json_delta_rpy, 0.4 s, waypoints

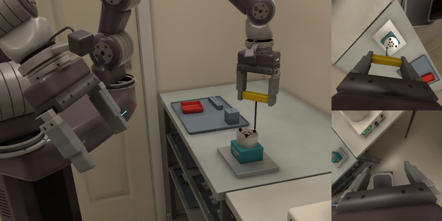R 322 -245 280, 47 11 -87, 8 -99 -8, 94. L 466 234 190, -1 -1 -100, -97 25 1, 75. Base. Camera 601 -594 503, -41 83 -38, 91 41 -7

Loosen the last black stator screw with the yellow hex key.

{"right": {"position": {"x": 0.1, "y": 0.1, "z": -0.1}}, "left": {"position": {"x": -1.2, "y": 0.9, "z": -0.7}, "rotation": {"roll": -0.5, "pitch": -0.5, "yaw": -53.9}, "grip": 0.69}, "base": {"forward": -0.1, "left": 0.1, "turn_left": 0.0}}
